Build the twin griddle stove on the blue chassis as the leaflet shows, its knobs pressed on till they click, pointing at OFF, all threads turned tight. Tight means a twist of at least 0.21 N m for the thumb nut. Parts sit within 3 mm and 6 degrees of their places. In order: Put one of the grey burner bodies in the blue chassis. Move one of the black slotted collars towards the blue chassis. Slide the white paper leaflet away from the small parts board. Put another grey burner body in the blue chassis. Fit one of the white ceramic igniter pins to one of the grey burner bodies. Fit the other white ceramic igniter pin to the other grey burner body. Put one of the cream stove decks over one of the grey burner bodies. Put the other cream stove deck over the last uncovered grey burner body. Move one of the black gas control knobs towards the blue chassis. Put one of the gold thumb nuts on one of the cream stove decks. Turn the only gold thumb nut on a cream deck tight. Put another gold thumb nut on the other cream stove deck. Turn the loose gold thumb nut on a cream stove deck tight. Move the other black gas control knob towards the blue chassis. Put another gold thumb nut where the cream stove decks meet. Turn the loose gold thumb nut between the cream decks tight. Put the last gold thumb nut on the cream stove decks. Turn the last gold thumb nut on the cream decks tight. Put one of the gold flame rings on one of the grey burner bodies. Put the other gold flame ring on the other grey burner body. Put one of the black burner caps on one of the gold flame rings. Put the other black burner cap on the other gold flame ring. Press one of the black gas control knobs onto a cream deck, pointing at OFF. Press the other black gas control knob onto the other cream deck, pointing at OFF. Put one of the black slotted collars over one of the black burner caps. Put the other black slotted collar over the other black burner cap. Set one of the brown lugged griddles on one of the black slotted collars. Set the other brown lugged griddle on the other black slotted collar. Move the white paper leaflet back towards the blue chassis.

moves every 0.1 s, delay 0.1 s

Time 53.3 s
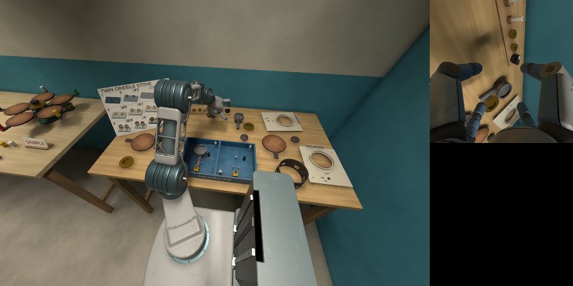C549 R510643446537577553581445523104t500439657i561500657m500561658r439500658e468560351 E417549

R502500500 B485501463
B479501447
R504500499 B475501440
B475501442
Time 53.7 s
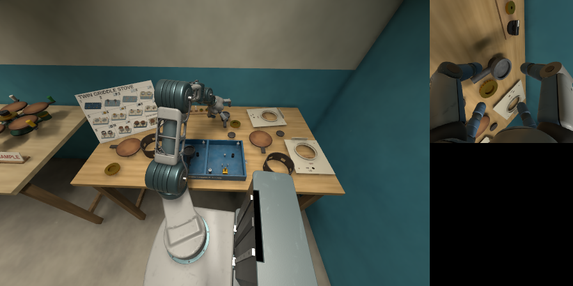C549 R510643446537577553581445523104t500439657i561500657m500561658r439500658e465560351 E417549

B478501449
R499500500 B484501463
B492500482
R497500500
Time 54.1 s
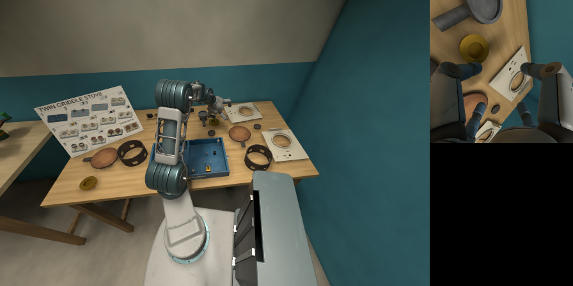C549 R510643446536577553581446523104t500439657i561500657m500561658r439500658e467560351 E417549

R496500500
hold
hold
hold
